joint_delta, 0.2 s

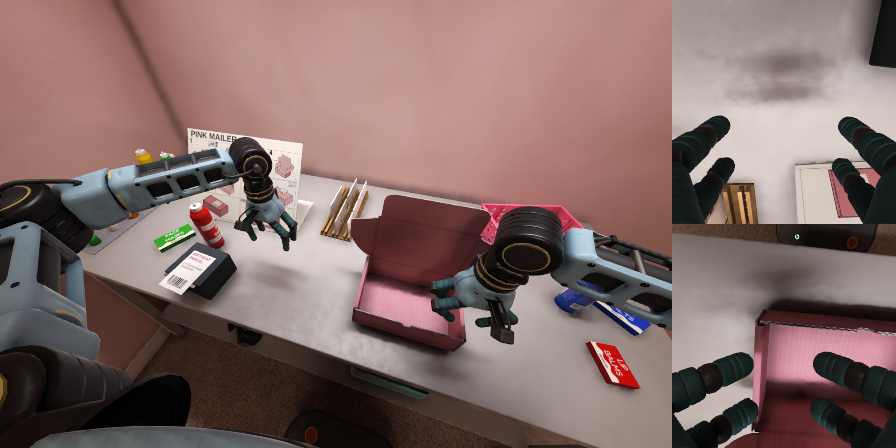R joints 89 52 -90 124 90 -90 -24, 382 -154 134, 0 0 -100, -11 99 0, 37, tips 19 -27 111, 19 26 111, -19 26 111, -19 -26 111. L joints 92 66 -92 107 -89 89 127, 458 297 134, 0 0 -100, 6 100 0, 80, tips 19 48 131, 19 -48 131, -19 -48 131, -19 48 131. Torso joints 668. Base. Head 17 45. Camera 132 25 571, 68 21 -71, 29 -96 0

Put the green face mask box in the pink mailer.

R500507501508500501500501t500500500i500500500m500500500r500500500 L502502501508500502506501t500500500i500500500m500500500r500500500 B522540501 E499500
